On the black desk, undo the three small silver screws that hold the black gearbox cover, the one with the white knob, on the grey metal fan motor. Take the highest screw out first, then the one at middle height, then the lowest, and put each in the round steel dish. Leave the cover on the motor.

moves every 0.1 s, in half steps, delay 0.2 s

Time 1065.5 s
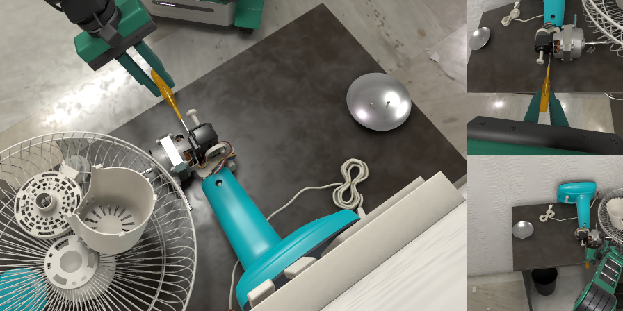C571 R463719361532591475413517453019e428597469

R501492494460498571500
R501492494461498569500e632528491
R501494494461498569500e632552477
R503494496463498570500
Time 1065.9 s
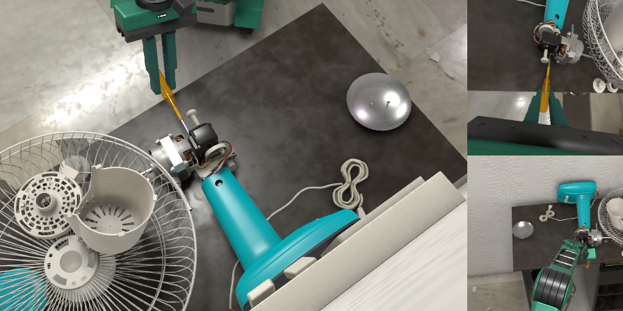C571 R462719361493588454416469455018e450591475

R503494496463498570500
R503494496463498570500
R503494496465498568500
R504494497470498559500
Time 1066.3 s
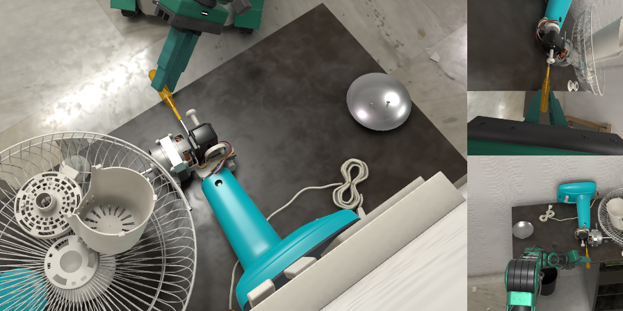C571 R462719361455559433443423470018e478602474

R504494497478498545500
R504494497486496528500
hold
hold
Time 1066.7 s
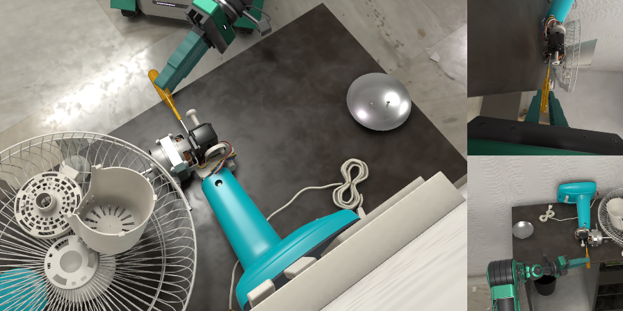C571 R461718360438518424482402491017e504630470

R501496504
R499496510500498500500
R498498516505498493500
R502500518511498479500
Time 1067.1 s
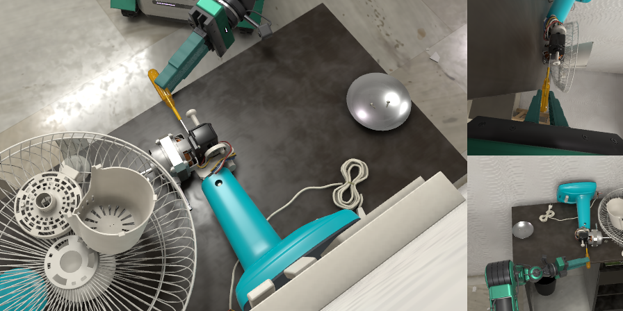C571 R461718361438517423484402492017e505630470

R513502524519500462500
R527502528529500447500
R538502529534500438500
R545502526535498432500
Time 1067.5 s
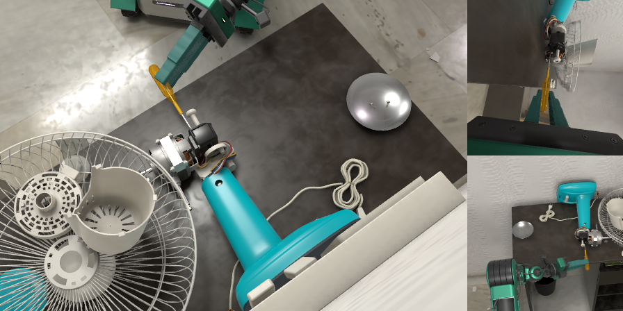C571 R463719365444535425466408482017e493611474

R549502523537498432500
R548498516537498430500
R552498505535498432500
R555496493532498438500
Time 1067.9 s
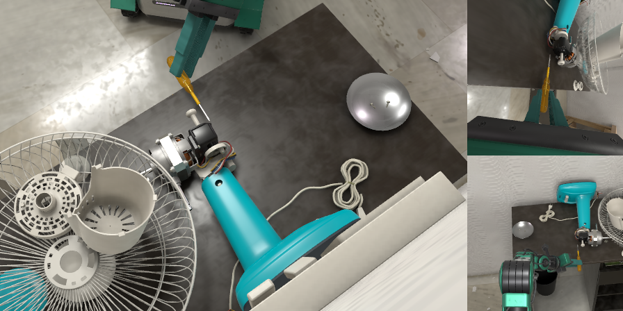C571 R473720370470574439429440463017e468592480

R562498472530498443500
R565498454524498453500
R553504449517498464500
R542508457509498477500
